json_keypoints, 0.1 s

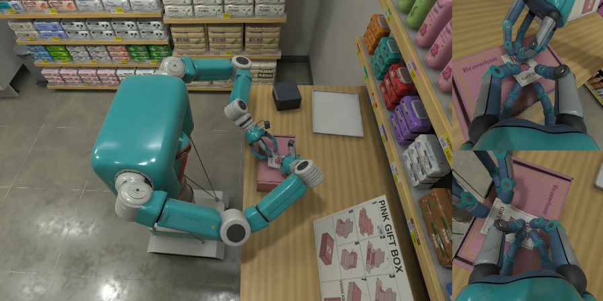R 517 -1 957, -24 64 -73, 85 -23 -47, 13, tips 0 -14 123, 14 0 123, 0 13 123, -13 0 123. L 454 19 975, 64 -51 -57, 3 -73 69, 34, tips 0 24 123, 23 0 123, 0 -24 124, -23 0 123. Base. Camera 381 -563 1891, -9 54 -84, 99 9 -5
{"right": {"points": [545.3, -78.3, 1044.4, 503.1, 2.4, 964.5, 531.1, -5.1, 948.9], "thumb": [0.0, -13.7, 123.3], "index": [13.8, 0.0, 123.3], "middle": [0.0, 12.6, 122.6], "ring": [-12.9, 0.0, 122.7]}, "left": {"points": [377.2, 80.4, 1043.1, 455.1, -1.0, 993.7, 453.7, 38.4, 956.4], "thumb": [0.0, 23.9, 123.3], "index": [22.9, 0.0, 122.9], "middle": [0.0, -23.8, 123.6], "ring": [-23.4, 0.0, 123.4]}, "base": [0.0, 0.0, 0.000]}

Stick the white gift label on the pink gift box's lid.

{"right": {"points": [546.4, -78.6, 1034.1, 492.1, 4.5, 960.3, 542.4, -9.4, 931.6], "thumb": [0.0, -12.7, 122.4], "index": [13.7, 0.0, 122.7], "middle": [0.0, 39.4, 128.7], "ring": [-23.9, 0.0, 125.8]}, "left": {"points": [378.4, 80.4, 1042.5, 456.2, -1.2, 993.1, 454.8, 38.3, 955.6], "thumb": [0.0, 24.7, 123.3], "index": [22.7, 0.0, 123.3], "middle": [0.0, -23.1, 123.5], "ring": [-24.2, 0.0, 123.3]}}
